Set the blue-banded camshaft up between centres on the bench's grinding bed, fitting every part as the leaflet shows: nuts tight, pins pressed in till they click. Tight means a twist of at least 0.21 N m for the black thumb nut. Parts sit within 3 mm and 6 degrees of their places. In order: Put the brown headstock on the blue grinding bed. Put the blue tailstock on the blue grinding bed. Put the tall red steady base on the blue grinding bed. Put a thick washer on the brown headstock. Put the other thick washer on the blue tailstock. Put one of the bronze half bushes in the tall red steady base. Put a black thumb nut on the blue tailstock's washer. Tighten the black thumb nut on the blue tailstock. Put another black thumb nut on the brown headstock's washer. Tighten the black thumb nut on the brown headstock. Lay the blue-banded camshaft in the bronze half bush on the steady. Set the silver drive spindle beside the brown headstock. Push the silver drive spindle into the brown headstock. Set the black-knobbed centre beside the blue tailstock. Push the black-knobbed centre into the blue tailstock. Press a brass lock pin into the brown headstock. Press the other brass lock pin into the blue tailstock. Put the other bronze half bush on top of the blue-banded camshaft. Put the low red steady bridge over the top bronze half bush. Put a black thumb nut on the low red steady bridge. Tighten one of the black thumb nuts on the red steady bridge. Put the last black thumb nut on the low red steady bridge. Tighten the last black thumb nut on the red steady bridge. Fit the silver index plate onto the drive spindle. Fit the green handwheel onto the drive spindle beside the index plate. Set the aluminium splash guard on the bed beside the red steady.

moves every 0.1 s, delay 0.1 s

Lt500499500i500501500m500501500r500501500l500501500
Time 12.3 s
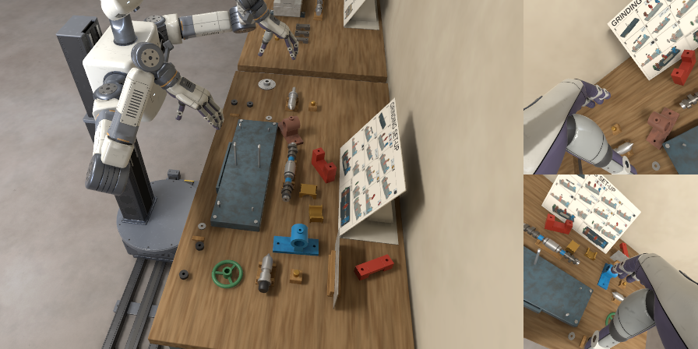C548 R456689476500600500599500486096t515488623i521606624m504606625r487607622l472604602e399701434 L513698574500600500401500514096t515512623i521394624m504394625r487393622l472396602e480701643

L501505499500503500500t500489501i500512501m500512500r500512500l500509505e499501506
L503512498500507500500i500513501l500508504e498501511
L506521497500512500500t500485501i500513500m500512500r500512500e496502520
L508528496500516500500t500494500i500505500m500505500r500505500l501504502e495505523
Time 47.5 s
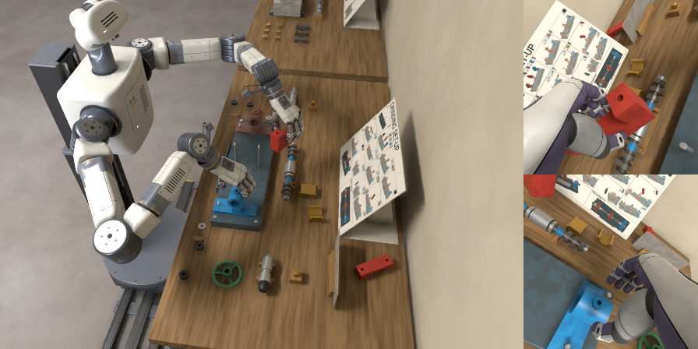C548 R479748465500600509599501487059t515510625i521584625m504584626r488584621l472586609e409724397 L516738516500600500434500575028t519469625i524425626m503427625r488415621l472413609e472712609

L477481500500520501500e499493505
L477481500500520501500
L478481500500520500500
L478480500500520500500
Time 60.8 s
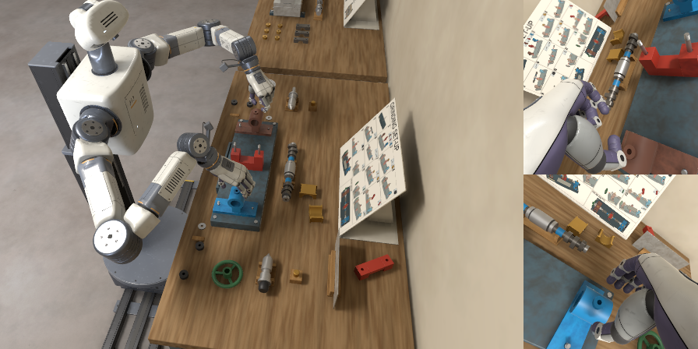C548 R479747464500600508599501487059t515510625i521584625m504584626r488584621l472586609e409724397 L498745560501600500433501574021t517478606i517428607m506456574r490460565l478461559e444718650

L510509535500479500500
L508509534500480500500
L509509533501480500500
L509512532501480500500
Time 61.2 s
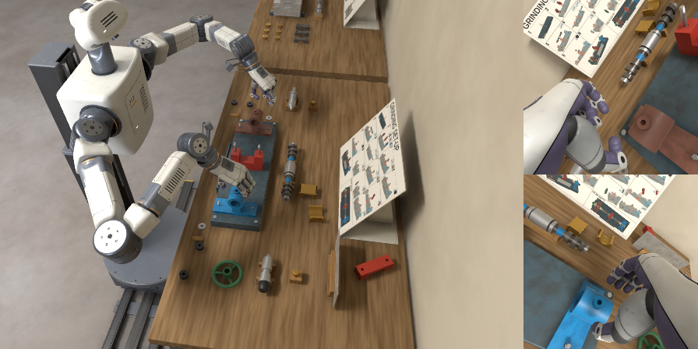C548 R479747464500600508599501487059t515510625i521584625m504584626r488584621l472586609e409724397 L502749574501600500415501553021t517479606i517428607m506456574r490460566l478461560e436716656

L509514531500481501500
L508519531500481500500
L508524529500482500500
L507531526500484500500
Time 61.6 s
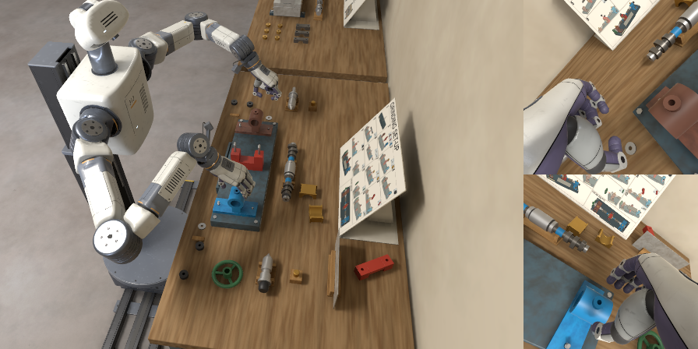C548 R479747464500600508599501487059t515510625i521584625m504584626r488584621l472586609e409724397 L505756586500600500404500530022t517479606i517428607m506456574r490460566l478461560e431717659

L506537522500486500500
L504540516501490500500
L502540510501494500500
L502534505500497500500
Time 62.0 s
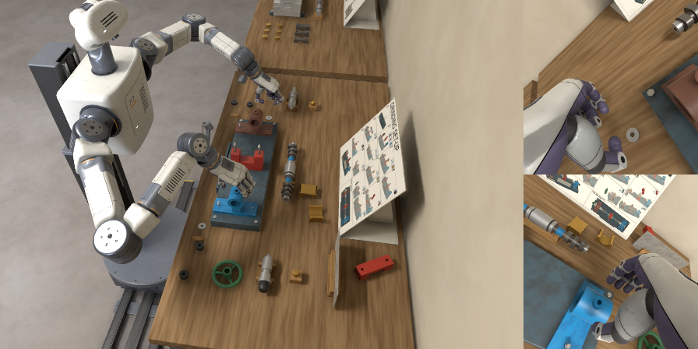C548 R479747464500600508599501487059t515510625i521584625m504584626r488584621l472586609e409724397 L507771593500600500401500515022t517479606i517428607m506456574r490460566l478461560e428720660

L501527502
L500516500
hold
hold
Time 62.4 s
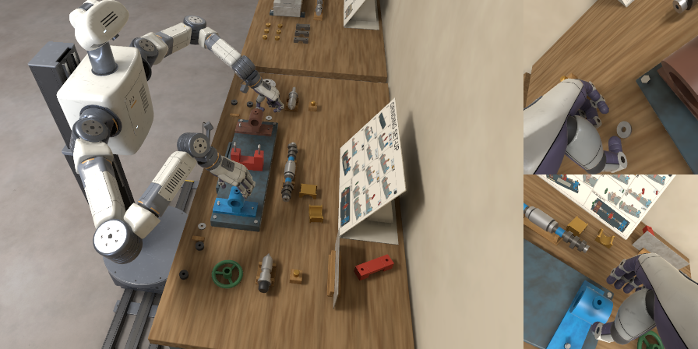C548 R479747464500600508599501487059t515510625i521584625m504584626r488584621l472586609e409724397 L507778593500600500401500514022t517479606i517428607m506456574r490460566l478461560e428722660

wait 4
L500499500
hold
hold
hold
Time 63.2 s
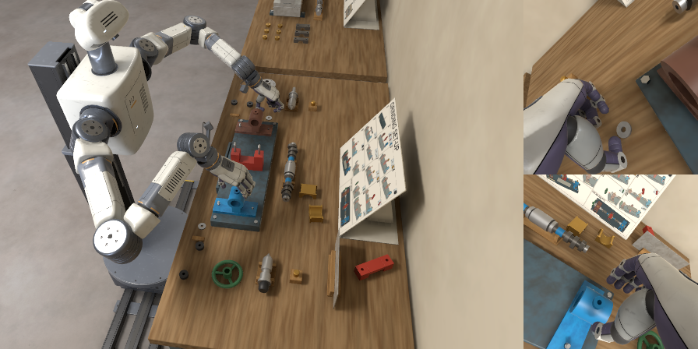C548 R479747464500600508599501487059t515510625i521584625m504584626r488584621l472586609e409724397 L507778593500600500401500514022t517479606i517428607m506456574r490460566l478461560e428722660

L500510500
L500519500e502502499
L500523500
L501518500
L500512500
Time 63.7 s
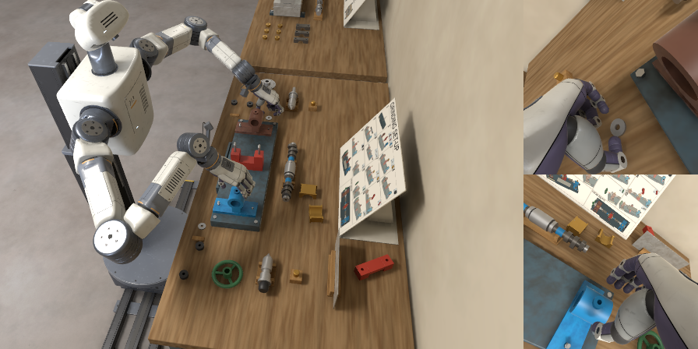C548 R479747464500600508599501487059t515510625i521584625m504584626r488584621l472586609e409724397 L507784593500600500401500514022t517479606i517428607m506456574r490460566l478461560e428723659

hold
hold
hold
Lt500495500i500505500
hold
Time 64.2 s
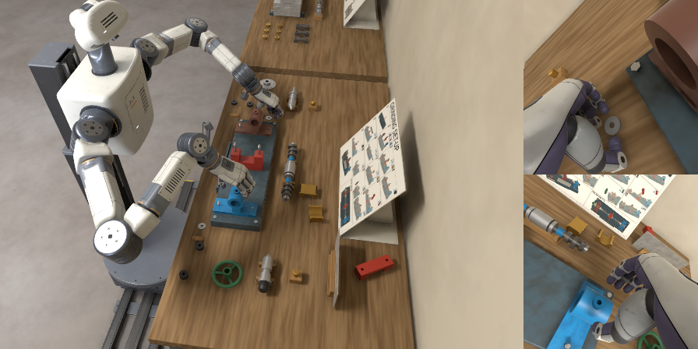C548 R479747464500600508599501487059t515510625i521584625m504584626r488584621l472586609e409724397 L507786593500600500401500514021t517479606i517428607m506456574r490460566l478461560e428724659

hold
Li500505500
Lt500499500
Lt501498500i501505500
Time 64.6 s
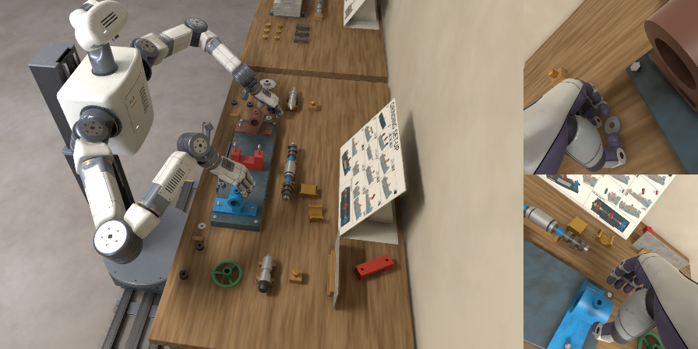C548 R479747464500600508599501487059t515510625i521584625m504584626r488584621l472586609e409724397 L507786593500600500401500514013t517474606i517434607m506456574r490460566l478461560e428724659

Lt501497500i501505500
Lt501496500i501505500
Lt500501500i500501500
Lt500498498i500502498m500500499r500500499l501500499
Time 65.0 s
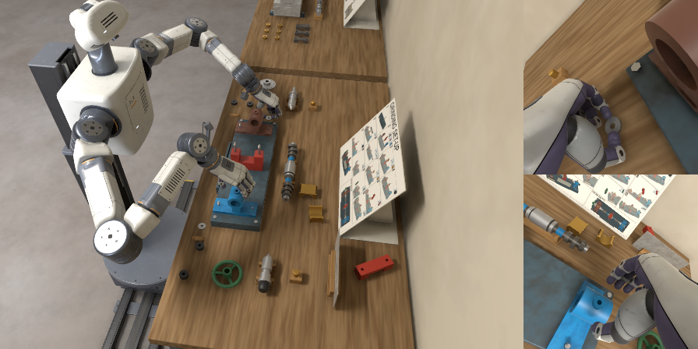C548 R479747464500600508599501487059t515510625i521584625m504584626r488584621l472586609e409724397 L507786593500600500401500514010t518472607i518437608m506456574r490460566l478461560e428724659

L500502500t500496497i500504497m500500497r500500497l501500497
Lt500495498
Li501506498m500500497r500500497
Lm500500497r500500497l501499497
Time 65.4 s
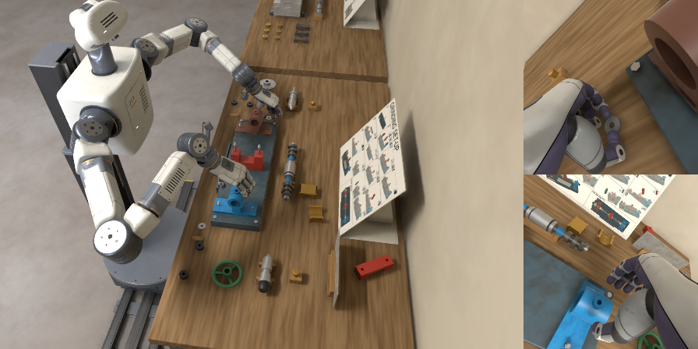C548 R478747464500600508599501487059t515510625i521584625m504584626r488584621l472586609e409724397 L507786593500600500401500514010t518471606i518436608m506456571r490460563l479461557e428724659

L500502500m500500497
Lm500500497r500500497
Lm500500497r500500497l500500498
hold
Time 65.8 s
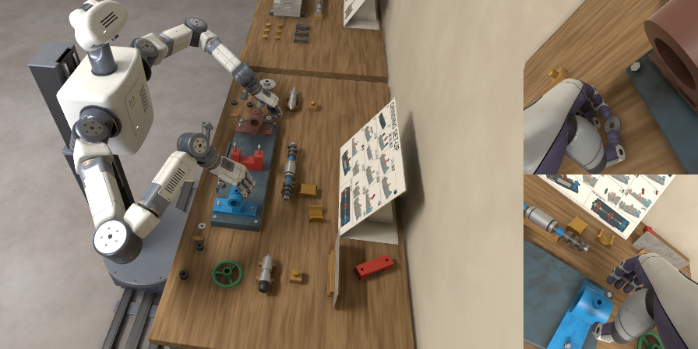C548 R478747464500600508599501487059t515510625i521584625m504584626r488584621l472586609e409724397 L507786593500600500401500514010t518471606i518436608m506456567r490460560l479460554e428724659

Lm500500497r500499497l500500498
hold
hold
L500497500m500499498r499499499l500499499
L500492500
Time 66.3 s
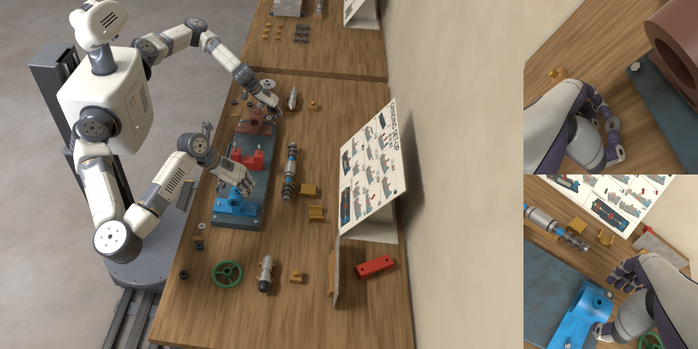C548 R479747464500600508599501487059t515510625i521584625m504584626r488584621l472586609e409724397 L507786593500600500401500514010t518471607i518436608m506456564r490459557l479460552e428724659

L500485500
R500500500 L499479499r500498499l500499499
L496469497500497500500
L493462493500493500500
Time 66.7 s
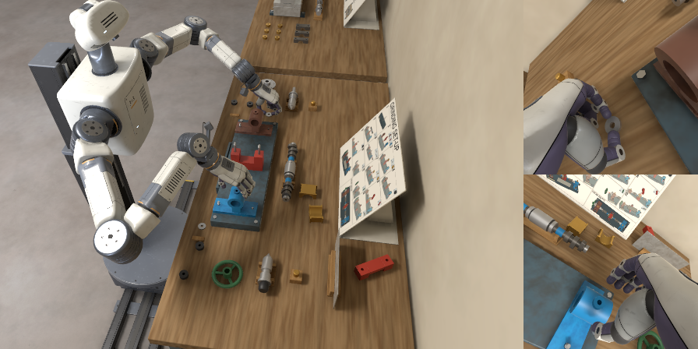C548 R479747464500600508599501487059t515510625i521584625m504584626r488584621l472586609e409724397 L507780593500600500401500514010t518471607i518437608m506455563r490458556l478459551e428722659

L488462489500487500500
L484466484500483500500
L481471482500480500500
L480473482501479501500
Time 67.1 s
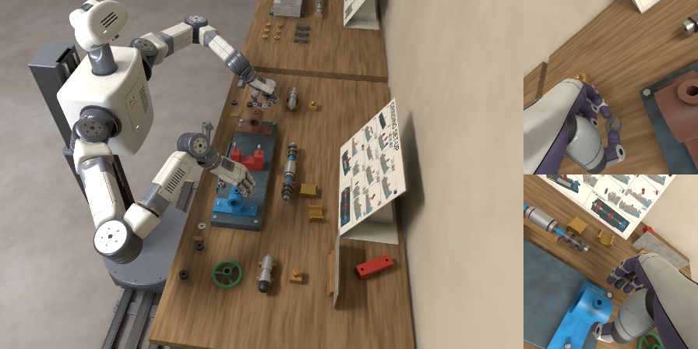C548 R479747464500600508599501487059t515510625i521584625m504584626r488584621l472586609e409724397 L501765587501600500400501493010t518471607i518437608m506455563r490457556l478458551e432721658

L480475482501479501500e527501483
L480476482500480501500
L480476482500480500500
L480478482500480501500e532497474
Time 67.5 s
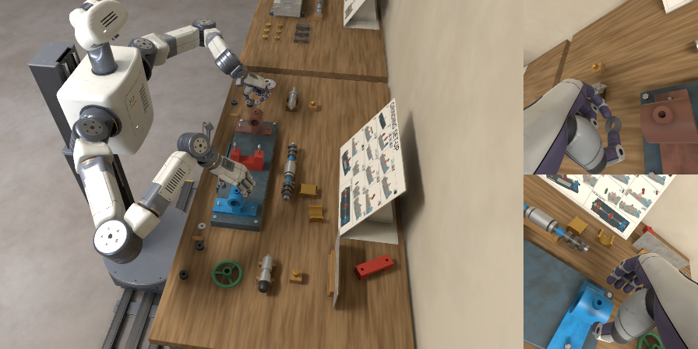C548 R479748464500600508599501487059t515510625i521584625m504584626r488584621l472586609e409724397 L493755581500600499406500466010t518471607i518437608m506455563r490457556l478458551e442721651

L482480482500481501500e532489474
L483484482500482501500e530468476
L483488483501482501500e527450479
Re500498500 L483492485501482501500e522444478
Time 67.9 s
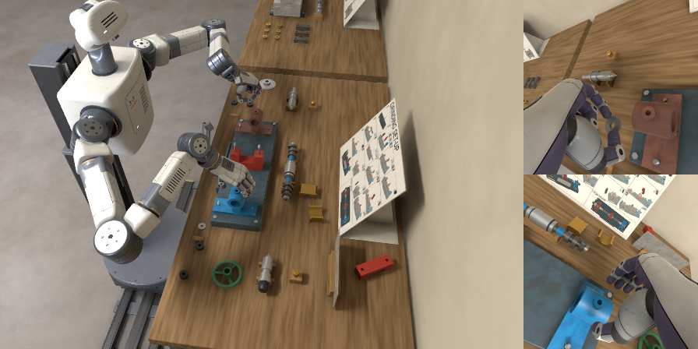C548 R479748464500600508599501487059t515510625i521584625m504584626r488584621l472586609e409724397 L486748574500600499417500444010t518471607i518437608m506455563r490457556l478458551e454711642

L483499486501482501500e519453477
L483508486500483501500e517469476
L486520488500486501500e515481476
L489531490500489501500e513489478
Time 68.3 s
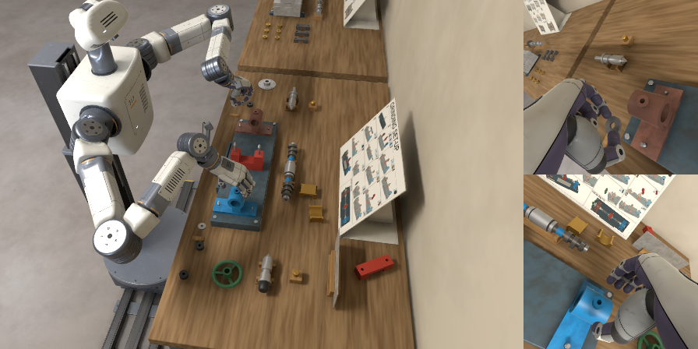C548 R479747464500600508599501487059t515510625i521584625m504584626r488584621l472586609e409724397 L479751569500600500432500427010t518471607i518437608m506455563r490457556l478458551e460697632

L493537494500492500500e511493480
L495538496500495500500e509494484
L498533499e506499489
L499527500e504506493
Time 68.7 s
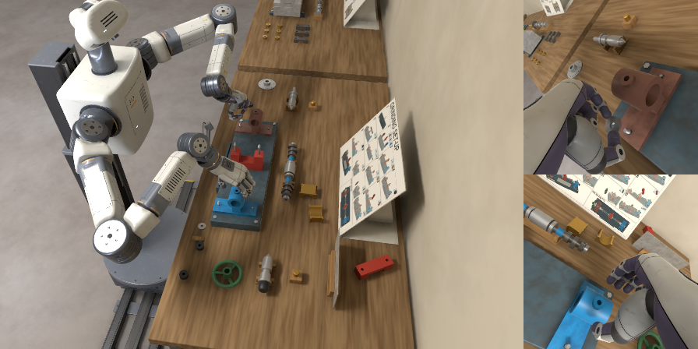C548 R479748464500600508599501487059t515510625i521584625m504584626r488584621l472586609e409724397 L477765567500600500438500421010t518471607i518437608m506455563r490457556l478458551e464695626

L500517500e502507498
L500508500
hold
hold
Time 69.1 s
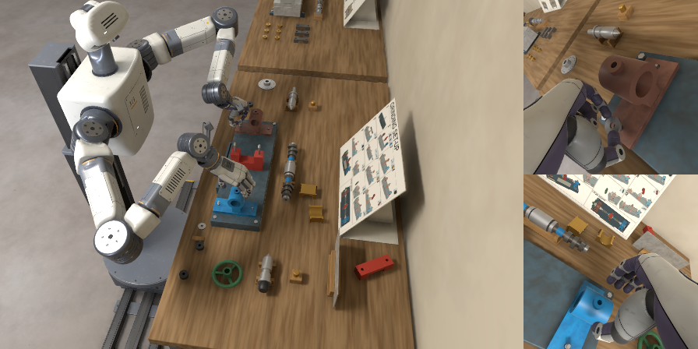C548 R479747464500600508599501487059t515510625i521584625m504584626r488584621l472586609e409724397 L477770567500600500438500421010t518471607i518437608m506455563r490457556l478458551e465697625

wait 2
L501502500
L501504500t498497498i501507496
L500505500
L499505500
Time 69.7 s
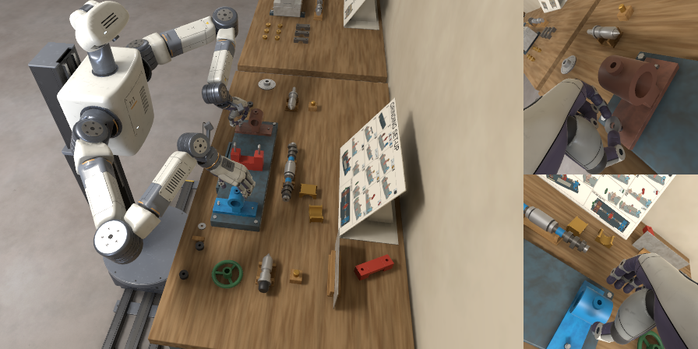C548 R479747464500600508599501487059t515510625i521584625m504584626r488584621l472586609e409724397 L477770567500600500438500421010t517471607i518437608m506455563r490457556l478458551e465697625

L499505500
L500506500
L500506500
L500505500
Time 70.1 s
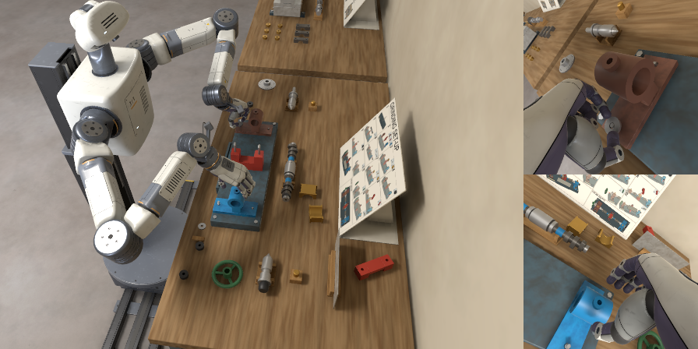C548 R479747464500600508599501487059t515510625i521584625m504584626r488584621l472586609e409724397 L477772567500600500438500421010t516471607i518437608m506455563r490457556l478458551e465699624

L501503500
hold
L499501501
hold
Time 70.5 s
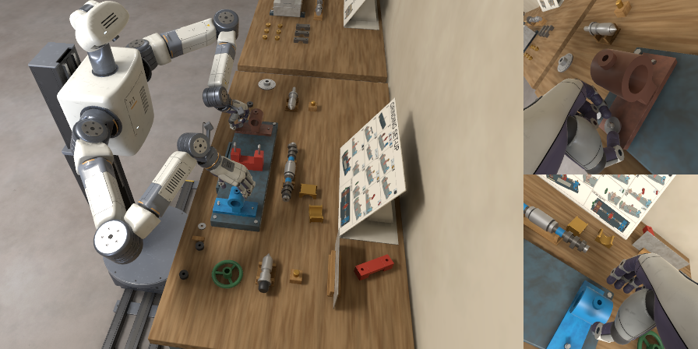C548 R479747464500600508599501487059t515510625i521584625m504584626r488584621l472586609e409724397 L478774567500600500438500422010t516471607i518437608m506455563r490457556l478458551e465699624

L499500499500499500500
L500500499
L500501500
L500501501
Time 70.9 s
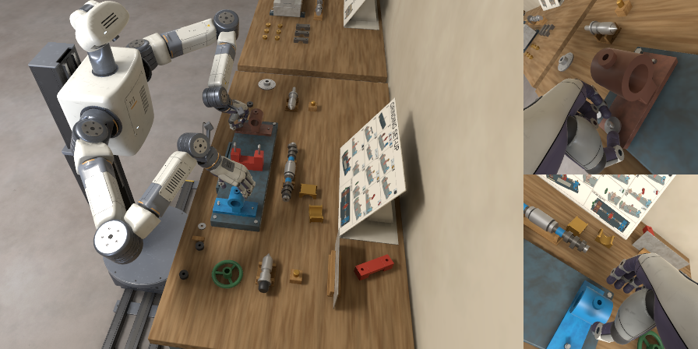C548 R479747464500600508599501487059t515510625i521584625m504584626r488584621l472586609e409724397 L477774567500600500439500421010t516471607i518437608m506455563r490457556l478458551e465699624

L500503501
L500503500
Lt500497498i501506497
hold
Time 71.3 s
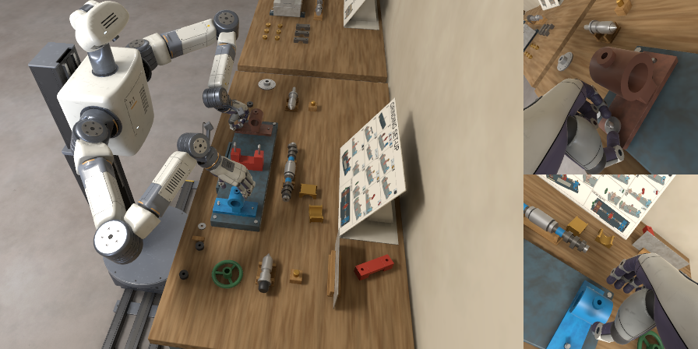C548 R479748464500600508599501487059t515510625i521584625m504584626r488584621l472586609e409724397 L477775567500600500439500421010t516471607i518437608m506455563r490457556l478458551e465700624

hold
hold
hold
L499501500
hold
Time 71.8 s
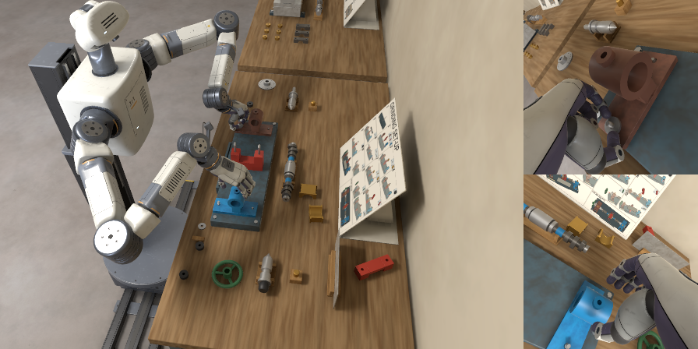C548 R479747464500600508599501487059t515510625i521584625m504584626r488584621l472586609e409724397 L477775567500600500439500421010t517471607i518437608m506455563r490457556l478458551e465700624

hold
Lt500498499i501504499
Lt500499500i500501500
Lt500502500i500498500
